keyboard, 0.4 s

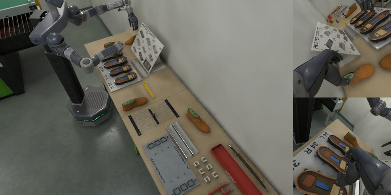R -312 1163 1358, 0 100 -1, -45 1 89, 32, tips 16 15 107, 16 79 108, 7 44 74, -10 40 66, -21 39 59. L -172 1103 1767, 0 100 0, -46 0 89, 68, tips 15 -6 124, 21 -88 125, 4 -88 125, -13 -89 122, -27 -88 109. Base. Camera 2129, -2 79 61, 100 2 0

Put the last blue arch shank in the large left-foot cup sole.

R> x1 L> d5 f58 w7
